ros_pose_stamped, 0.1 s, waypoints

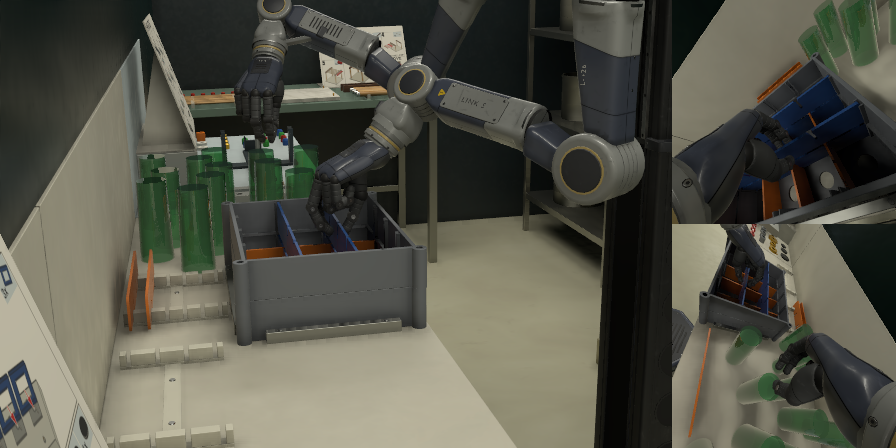R 466 -346 192, 0 0 -100, 42 91 0, 15, tips 15 32 124, 24 61 125, 6 62 125, -10 40 67, -22 39 60. L 398 -29 100, 10 5 -99, -99 -6 -10, 13, tips 14 -33 124, 23 -61 125, 6 -61 125, -10 -40 61, -21 -39 55. Base. Camera 609 1262 475, -15 -95 -27, -99 17 -3
right_pose: {position: {x: 0.4655, y: -0.3458, z: 0.1917}, orientation: {x: -0.215, y: -0.977, z: 0.001, w: 0.002}}
right_gripper: {position: 0.0147}
right_thumb: {thumb_x: 0.0153, thumb_y: 0.0321, thumb_z: 0.1239}
right_index: {index_x: 0.0235, index_y: 0.0614, index_z: 0.1251}
right_middle: {middle_x: 0.0061, middle_y: 0.0623, middle_z: 0.1250}
right_ring: {ring_x: -0.0100, ring_y: 0.0400, ring_z: 0.0665}
right_little: {little_x: -0.0215, little_y: 0.0392, little_z: 0.0601}
left_pose: {position: {x: 0.3983, y: -0.0286, z: 0.1001}, orientation: {x: -0.727, y: 0.685, z: -0.020, w: 0.051}}
left_gripper: {position: 0.0132}
left_thumb: {thumb_x: 0.0144, thumb_y: -0.0330, thumb_z: 0.1236}
left_index: {index_x: 0.0230, index_y: -0.0611, index_z: 0.1248}
left_middle: {middle_x: 0.0055, middle_y: -0.0614, middle_z: 0.1248}
left_ring: {ring_x: -0.0099, ring_y: -0.0400, ring_z: 0.0611}
left_little: {little_x: -0.0213, little_y: -0.0393, little_z: 0.0555}
base: {forward: 0.0000, left: 0.0000, turn_left: 0.000}

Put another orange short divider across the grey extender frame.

right_pose: {position: {x: 0.4657, y: -0.3456, z: 0.1926}, orientation: {x: -0.215, y: -0.977, z: 0.001, w: 0.002}}
right_gripper: {position: 0.0150}
right_thumb: {thumb_x: 0.0151, thumb_y: 0.0319, thumb_z: 0.1237}
right_index: {index_x: 0.0235, index_y: 0.0616, index_z: 0.1251}
right_middle: {middle_x: 0.0060, middle_y: 0.0624, middle_z: 0.1249}
right_ring: {ring_x: -0.0100, ring_y: 0.0400, ring_z: 0.0666}
right_little: {little_x: -0.0213, little_y: 0.0393, little_z: 0.0602}
left_pose: {position: {x: 0.3984, y: -0.0284, z: 0.1022}, orientation: {x: -0.728, y: 0.684, z: -0.018, w: 0.054}}
left_gripper: {position: 0.0146}
left_thumb: {thumb_x: 0.0150, thumb_y: -0.0323, thumb_z: 0.1240}
left_index: {index_x: 0.0239, index_y: -0.0615, index_z: 0.1258}
left_middle: {middle_x: 0.0065, middle_y: -0.0622, middle_z: 0.1258}
left_ring: {ring_x: -0.0100, ring_y: -0.0401, ring_z: 0.0642}
left_little: {little_x: -0.0208, little_y: -0.0386, little_z: 0.0578}
base: {forward: 0.0003, left: 0.0002, turn_left: -0.001}
